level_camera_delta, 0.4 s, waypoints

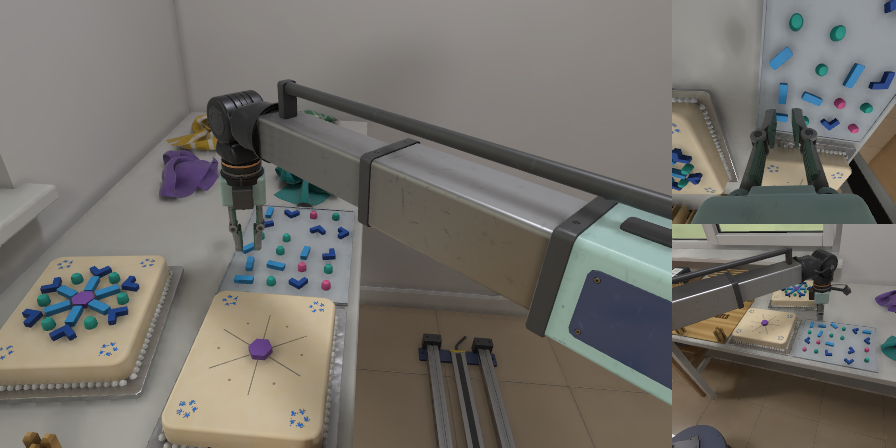R -141 465 662, 0 100 0, 99 0 14, 20. Base. Camera 538, 2 54 84, 100 -3 0

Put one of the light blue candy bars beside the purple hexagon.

R497552512500514500500 B500500500
